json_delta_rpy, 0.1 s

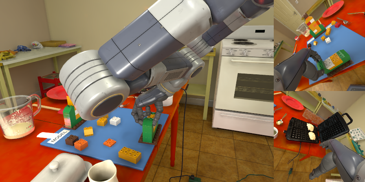R 397 -502 239, 1 0 -100, 100 -1 1, 96, tips 15 -12 123, 21 106 124, 4 106 125, -13 107 122, -28 104 102. L 328 114 86, 1 0 -100, -93 -37 -1, 25, tips 15 -27 124, 23 -67 125, 7 -67 125, -10 -42 56, -22 -42 51. Base. Camera -2 584 414, 58 -73 -35, -79 -62 -2

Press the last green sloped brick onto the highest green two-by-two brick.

{"left": {"position": {"x": 0.6, "y": -0.3, "z": 2.7}, "grip": 0.25, "thumb": {"thumb_x": -0.8, "thumb_y": 11.6, "thumb_z": 3.0}, "index": {"index_x": 0.7, "index_y": -5.7, "index_z": 1.1}, "middle": {"middle_x": 0.6, "middle_y": -5.8, "middle_z": 1.6}}}
